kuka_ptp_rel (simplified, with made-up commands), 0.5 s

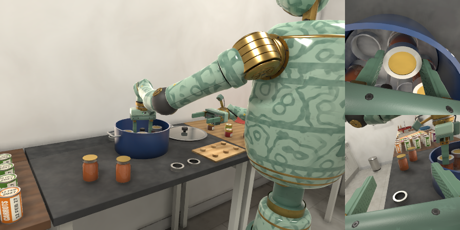R joints 26 19 -40 87 131 -62 112, 424 39 192, 2 100 -3, 100 -2 0, 90. L joints 57 23 -45 58 83 -111 -143, 575 259 106, 3 -2 -100, 33 94 -1, 58. Torso joints 439. Base. Camera -363 817 479, 77 -59 -25, -60 -80 6

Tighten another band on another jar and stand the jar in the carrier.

R: PTP_REL {A1 0.06, A2 -0.06, A3 -0.02, A4 -0.10, A5 -0.01, A6 -0.01, A7 0.01}
L: PTP_REL {A1 -0.13, A2 -0.45, A3 -0.13, A4 -1.25, A5 -0.90, A6 1.38, A7 -1.22}
L: GRIP(69.6)
